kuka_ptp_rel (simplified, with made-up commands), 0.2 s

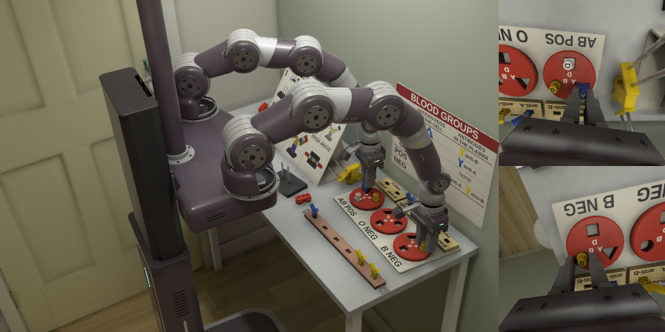R joints 14 63 24 67 0 25 -13, 499 -300 40, 0 0 -100, 2 100 0, 28. L joints -24 66 21 59 -1 33 17, 508 -10 56, 1 0 -100, 13 99 0, 13. Torso joints 808. Base. Camera -316 -1201 1164, 28 76 -58, 91 -40 -8

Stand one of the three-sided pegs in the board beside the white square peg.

L: PTP_REL {A1 0.00, A2 0.94, A3 -0.32, A4 -0.78, A5 -0.02, A6 0.45, A7 -0.12}
L: GRIP(8.2)
